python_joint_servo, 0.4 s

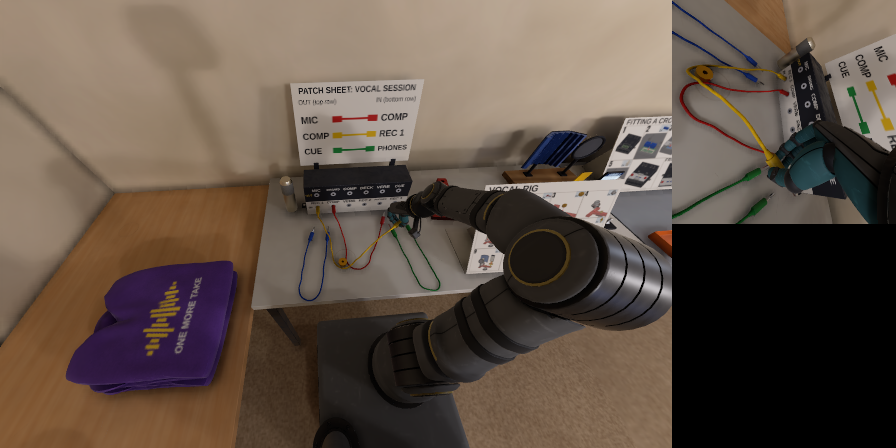R joints 92 17 75 126 12 23 -74, 438 -85 138, 7 -25 -97, 78 61 -10, 10, tips 14 30 104, 18 53 105, 4 51 105. Torso joints 575. Base. Head -5 52. Camera 14 152 700, 61 -5 -79, -9 -100 0
arm.servo_j([1.598, 0.288, 1.308, 2.207, 0.202, 0.398, -1.293])
arm.gripper.move(0.010)
arm.move_thumb(0.014, 0.030, 0.104)
arm.move_index(0.018, 0.053, 0.105)
arm.move_middle(0.004, 0.051, 0.105)
torso.move(0.575)
base.move(0.000, 0.000, 0.000)
head.move(-0.085, 0.909)

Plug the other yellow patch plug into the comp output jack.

arm.servo_j([1.508, 0.405, 1.424, 1.916, 0.106, 0.781, -1.452])
arm.gripper.move(0.000)
arm.move_thumb(0.014, 0.043, 0.099)
arm.move_index(0.017, 0.044, 0.103)
arm.move_middle(0.004, 0.046, 0.103)
